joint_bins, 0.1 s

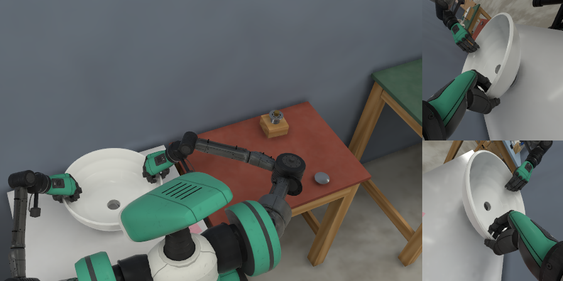R joints 82 53 -75 108 89 -54 -38, 522 -88 127, 25 -2 -97, 11 99 0, 5, tips 19 33 124, 23 53 123, 5 53 123, -12 54 121, -27 57 110. L joints 48 40 -21 93 83 -91 -74, 548 212 125, 25 -4 -97, 11 99 -2, 7, tips 17 -35 124, 20 -57 123, 5 -57 123, -12 -54 120, -28 -60 109. Torso joints 192. Base. Camera -466 221 1470, 60 -31 -74, -41 -91 5

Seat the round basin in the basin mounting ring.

128 128 128 128 128 128 128 0 128 128 128 128 128 128 128 128 128 128 128 128 128 128 128 128 128 128 128 128 128 128 0 128 128 128 128 128 128 128 128 128 128 128 128 128 128 128 128 128 134 128
